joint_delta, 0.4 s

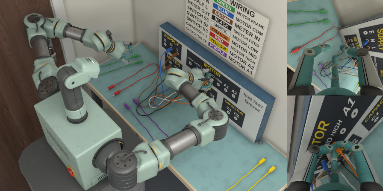R joints 86 11 -94 94 59 -99 -59, 667 12 195, 83 -1 -55, -55 1 -83, 5, tips 0 -4 141, 14 4 145, -13 5 144. L joints 120 75 -124 133 74 -76 -85, 487 367 199, 65 6 -76, 76 7 65, 30, tips 0 23 147, 20 -11 146, -20 -11 147. Torso joints 394. Base. Camera -262 -752 1411, 40 54 -75, 78 -62 -3

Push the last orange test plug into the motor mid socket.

R525516510650577392581524t500482505i508509502m493506501 L502502500504500497502499t500500499i499500499m501500499
